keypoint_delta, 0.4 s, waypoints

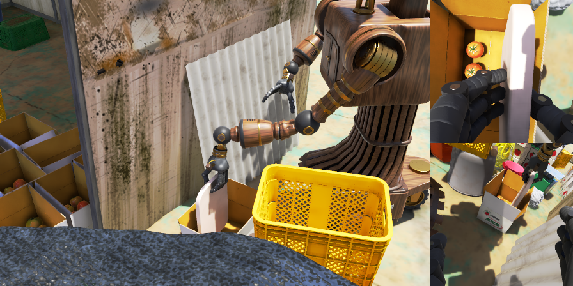R 293 1061 1932, -34 40 -85, -89 -42 16, 126, tips 0 -75 145, 23 74 147, 0 74 147, -23 74 147. L -25 1212 1479, -16 95 -28, -83 2 55, 16, tips 0 32 145, 23 -2 146, 0 -1 146, -23 -1 146. Camera 1539, -1 55 83, 100 2 0

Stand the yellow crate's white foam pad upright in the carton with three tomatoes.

R500503500501499500501499500 L500503500512499492487500508t500491498i500503499m500505498r500506497
